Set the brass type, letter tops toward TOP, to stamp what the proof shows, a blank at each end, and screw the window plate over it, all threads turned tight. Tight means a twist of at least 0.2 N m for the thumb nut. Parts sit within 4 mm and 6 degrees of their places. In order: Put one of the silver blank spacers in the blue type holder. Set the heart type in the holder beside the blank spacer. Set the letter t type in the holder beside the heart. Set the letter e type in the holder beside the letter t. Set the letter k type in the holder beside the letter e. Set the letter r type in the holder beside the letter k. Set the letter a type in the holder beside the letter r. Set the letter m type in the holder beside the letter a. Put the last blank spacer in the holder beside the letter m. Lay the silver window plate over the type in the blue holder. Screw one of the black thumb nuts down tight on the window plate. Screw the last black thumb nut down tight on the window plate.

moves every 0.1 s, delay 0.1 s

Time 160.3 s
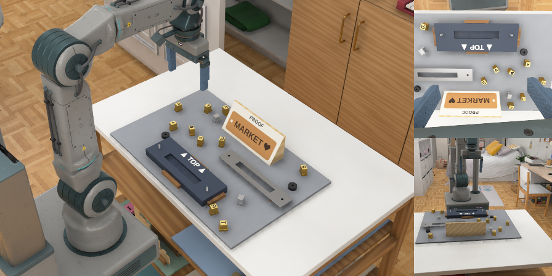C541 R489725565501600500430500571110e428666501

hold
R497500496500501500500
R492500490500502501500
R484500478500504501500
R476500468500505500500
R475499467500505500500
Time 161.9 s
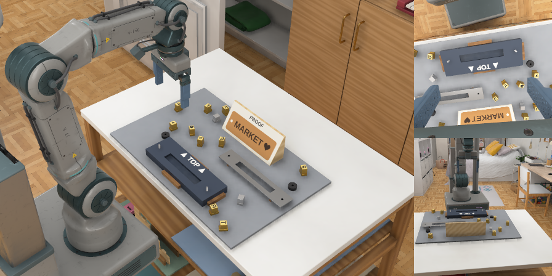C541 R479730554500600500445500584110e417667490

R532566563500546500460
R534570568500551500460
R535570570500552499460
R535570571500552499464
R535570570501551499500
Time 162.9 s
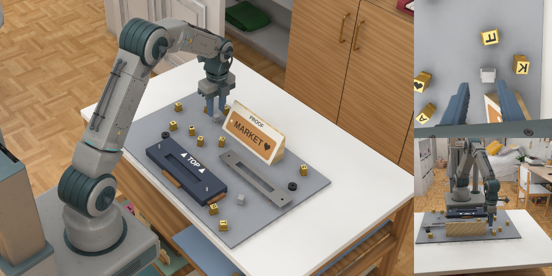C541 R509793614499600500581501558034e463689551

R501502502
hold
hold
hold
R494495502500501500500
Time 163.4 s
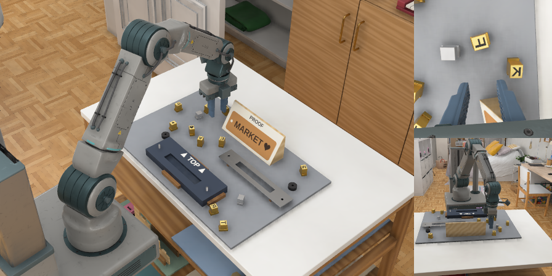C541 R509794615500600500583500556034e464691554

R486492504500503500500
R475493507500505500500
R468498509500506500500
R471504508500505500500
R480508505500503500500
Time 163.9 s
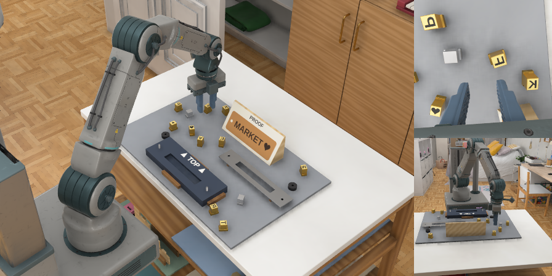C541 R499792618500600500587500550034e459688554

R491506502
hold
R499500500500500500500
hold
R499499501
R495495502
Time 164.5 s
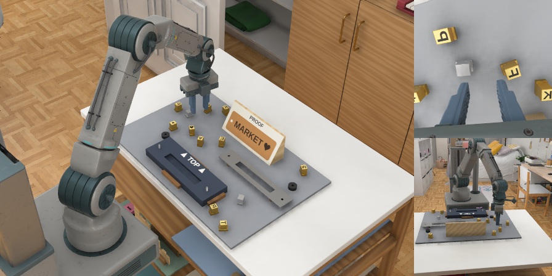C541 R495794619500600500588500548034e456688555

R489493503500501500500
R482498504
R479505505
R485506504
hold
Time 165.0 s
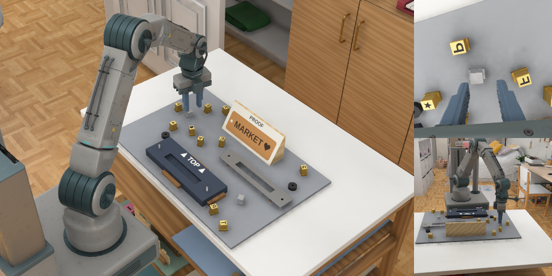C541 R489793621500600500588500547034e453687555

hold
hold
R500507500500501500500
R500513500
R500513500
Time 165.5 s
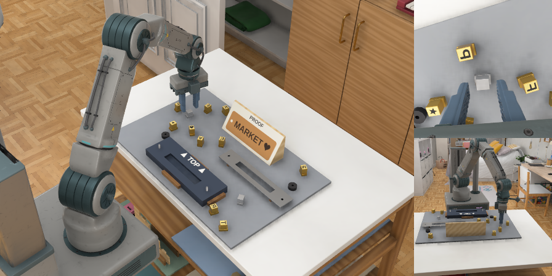C541 R487794621500600500588500547034e453687556

R500508500
R500504500
hold
hold
R500499500500500500466
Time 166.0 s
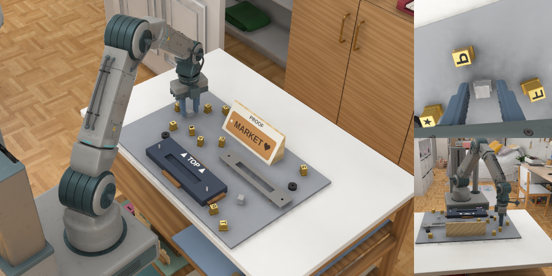C541 R487799621500600500589500546034e453689558

hold
hold
hold
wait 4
R500491497
R499481493500499500500
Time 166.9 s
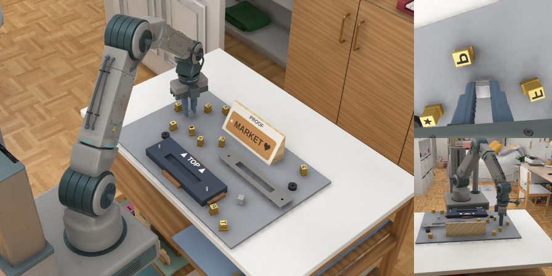C541 R487799621500600500589500546016e453689558

R495474479500498500500
R491475463500496500500
R488483447500495500500
R486493437499494500500
R484500433499493500500
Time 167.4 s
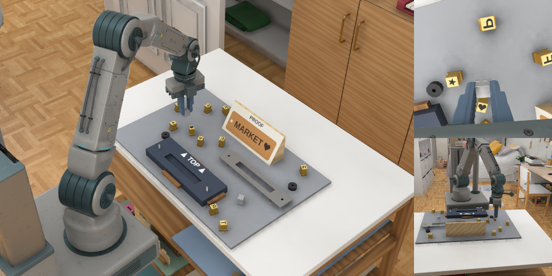C541 R484788607500600501586499551016e448679544

R484500433499493500500
R485500435500493500500
R486500440500494501500
R489502454499495501500
R493504470499497500500
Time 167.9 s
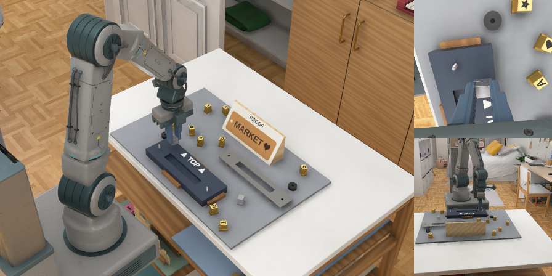C541 R476788574500600501579499561016e440669521

R497504486
hold
hold
hold
hold
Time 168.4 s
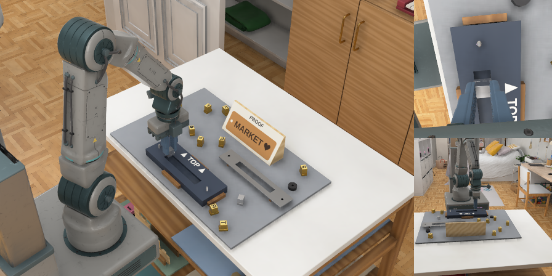C541 R474789566500600500578500563016e437668516

R498503501
R497506503
R497508503
R499509501
R500509499
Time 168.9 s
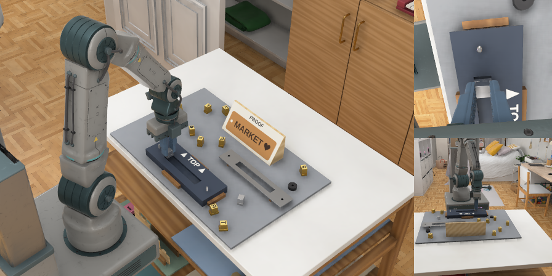C541 R473792567500600500578500563016e438668518

R500508500
R499504501
R499502502
R499500501
hold
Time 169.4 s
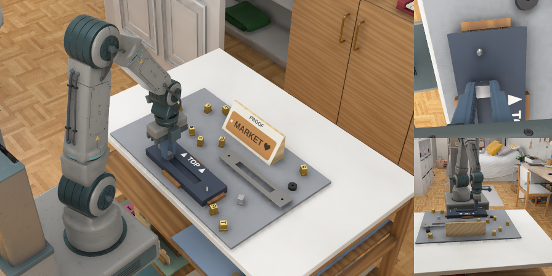C541 R473795567500600500578500563016e440669521

hold
R500500500500500500511
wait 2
R500500500
R500496500
R500487500
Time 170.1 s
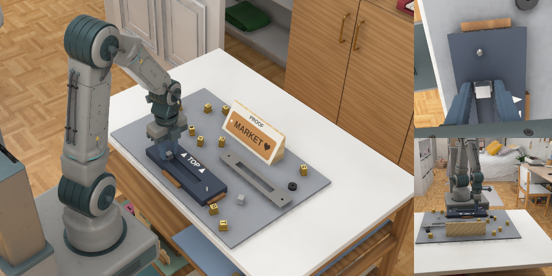C541 R473795567501600500578500563027e440669521

R500484501500499500500
R501487502500497500500
R506494511500490500506
R513497523500479500500
R519500535500466500500
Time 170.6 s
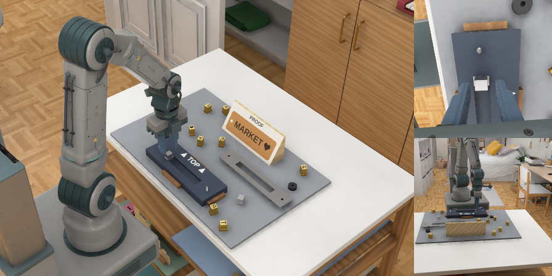C541 R474789569501600500574499568033e438668518

R524500545500457500500
R527501550500452500500
R527502550500452500500
R523506541500460500500
R516511529500471500500
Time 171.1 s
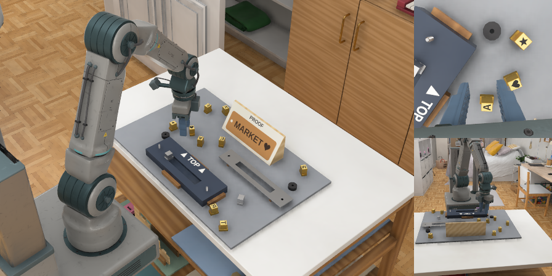C541 R486789591501600500509500600033e449675534

R509512516501483500500
R504507507501493500500
R501501501
hold
hold
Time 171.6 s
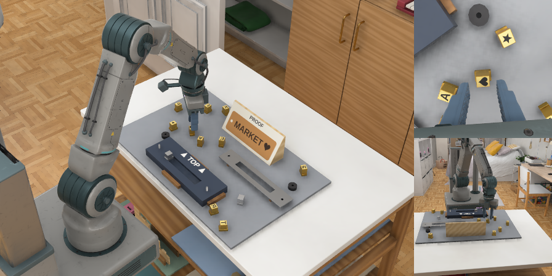C541 R491793600501600500481500598033e455679540

R499507500
R499514500
R499515500
R500509500
R500504500
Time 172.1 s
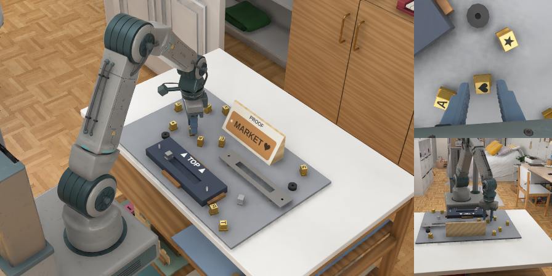C541 R490797600501600500481500598033e457680542

hold
hold
R500500500500500500466
hold
hold
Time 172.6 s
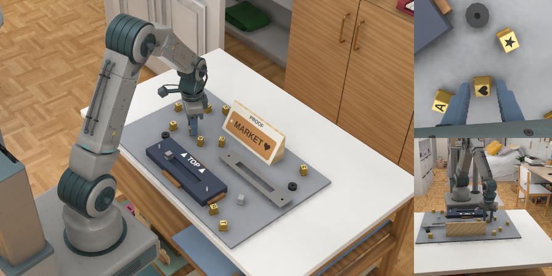C541 R490798600501600500481500598019e457681543

hold
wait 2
R499490497500501500500
R498479493500505500500
R493467479500517500500
R487462463500530500500
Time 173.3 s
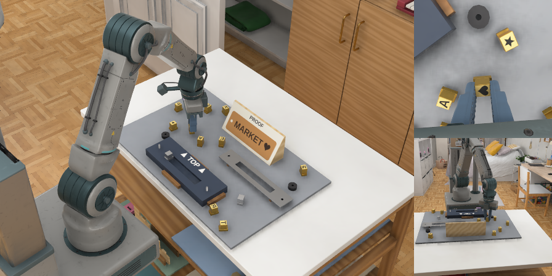C541 R490796599501600500482500598017e455679540

R481471448500543500500
R479486439500550500500
R479497439499551500500
R481499446499545500500
R487503462500531500500
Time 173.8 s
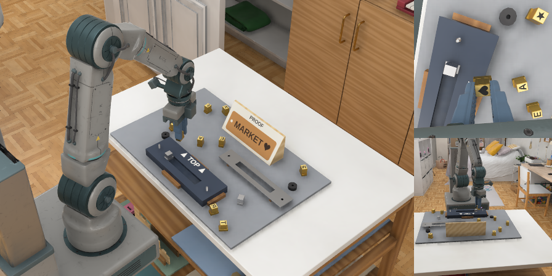C541 R481783573501600501554499584017e439669519

R493508479500518501500
R498514492499508501500
R500516498
R500511500
R500504500
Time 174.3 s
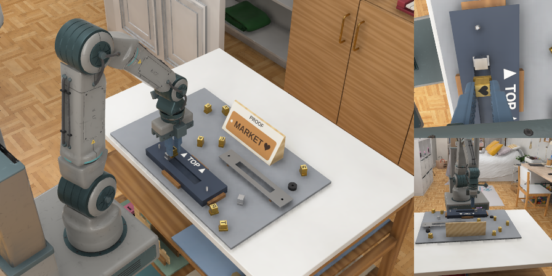C541 R477788562500600500578500563017e437668514

hold
hold
R499503501
R497506503
R498509503
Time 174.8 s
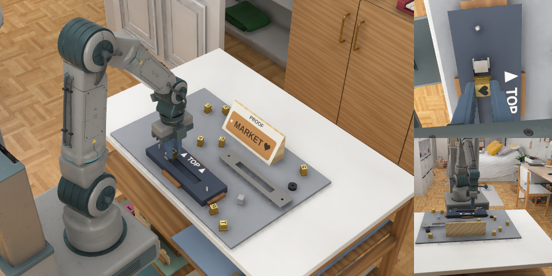C541 R477790562500600500578500563017e438668515

R499509501
R500508499
R500507500
R499504501
R499502502
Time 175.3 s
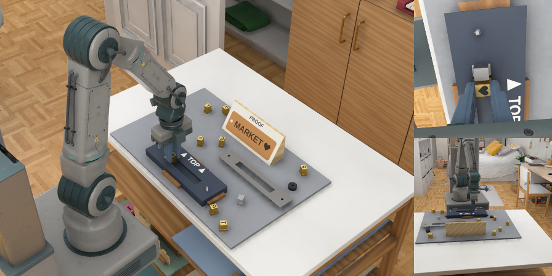C541 R477794563500600500578500563017e440669519

hold
hold
hold
R500501500500500500511
hold
hold
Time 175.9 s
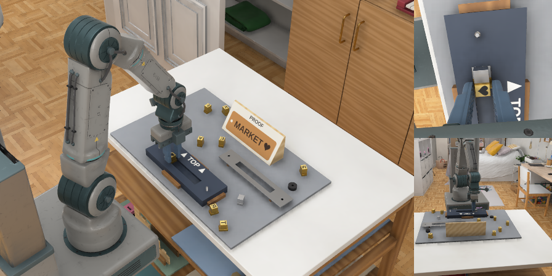C541 R476794563500600500578500563028e440669519

hold
R500495500
R500487500
R500484500
R500487500
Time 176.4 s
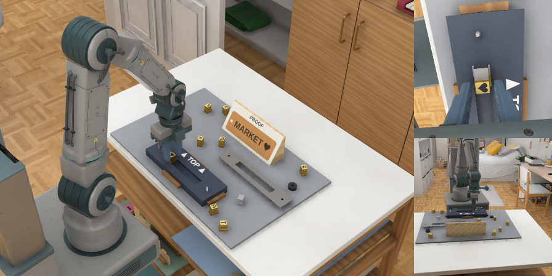C541 R476791563500600500578500563028e439668518

R503493495500501500506
R507498487500504500500
R516500471500508500500
R526500455500513500500
R534499442500517500500
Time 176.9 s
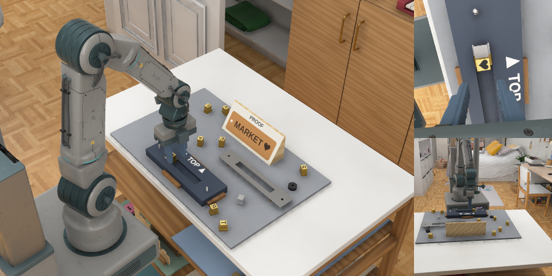C541 R479789558500600500581500559034e437667513

R537500437500518500500
R538500435500519500500
R538500434500519500500
R538501435499519499500
R538502437499518499500
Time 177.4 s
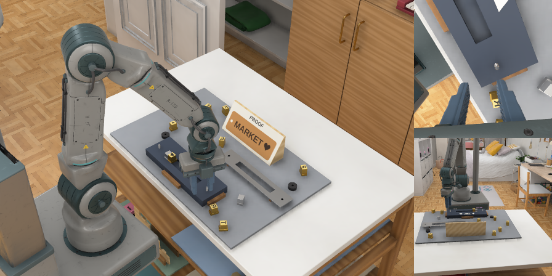C541 R500789523500600501596500527034e439667507

R532506447499515500500
R523511462499511500500
R513512479499506499500
R505507491
hold
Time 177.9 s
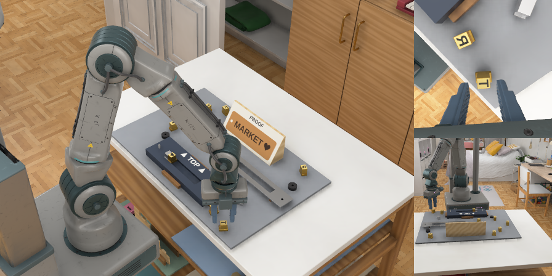C541 R512793502501600500600499507034e451669509

R500500500500500500500
hold
hold
R500508501500502500500
R500514501500503500500
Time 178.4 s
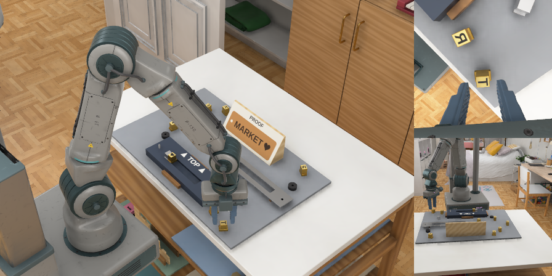C541 R512793502501600500600499507034e452670509

R500514501
R500509500500501500500
hold
hold
R500500500
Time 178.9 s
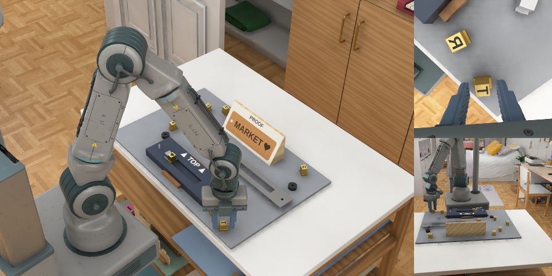C541 R512798502500600500600500504034e456671511

R500500500500500500466
hold
hold
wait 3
R499491502500499500500
R497480506500498500500
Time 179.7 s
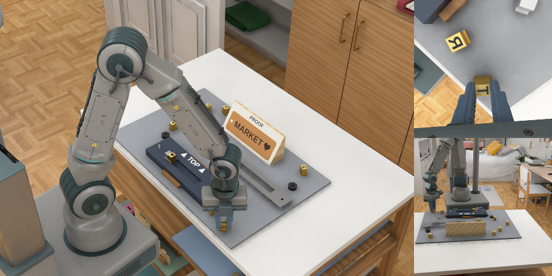C541 R512798502501600500600499504017e456671511

R490469517500494500500
R482466530500490500500
R475476543500486500500
R471489550500484500500
R470498555500483501500
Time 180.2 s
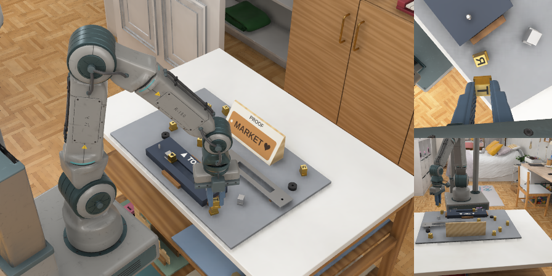C541 R505785514501600500599499517017e440667505

R469500555500482501500
R469500555501482500500
R469500554501482500500
R469501553501483501500
R472504550500484501500
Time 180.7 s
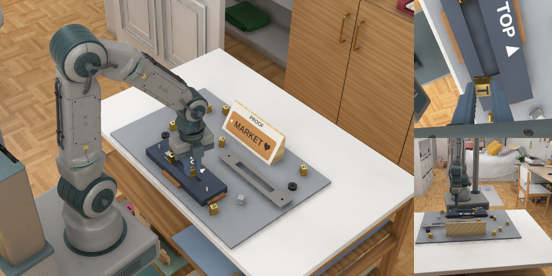C541 R491785539501600500590499544017e435667506

R479510538500488500500
R486514525501492500500
R494510512
R498504504
hold
